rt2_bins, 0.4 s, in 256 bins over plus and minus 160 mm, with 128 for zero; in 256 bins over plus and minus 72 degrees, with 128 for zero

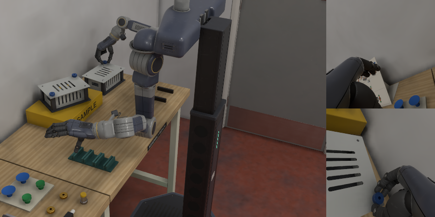R 569 -325 953, -1 -1 -100, 78 63 -2, 21, tips 15 30 124, 24 66 125, 5 65 125, -10 42 57, -22 41 51. L 262 518 1077, 61 21 -77, -72 -26 -64, 96, tips 15 12 123, 21 -106 124, 4 -106 125, -13 -107 122, -28 -104 102. Base. Camera -512 1531 2009, 31 -79 -54, -92 -39 4

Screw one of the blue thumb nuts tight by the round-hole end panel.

0 129 128 128 129 127 188 202 128 128 128 128 128 128 128 128 128 128 128 128 128 128 128 128 128 128 128 128 128 0 128 128 128 128 128 128 128 128 128 128 128 128 128 128 128 128 128 128
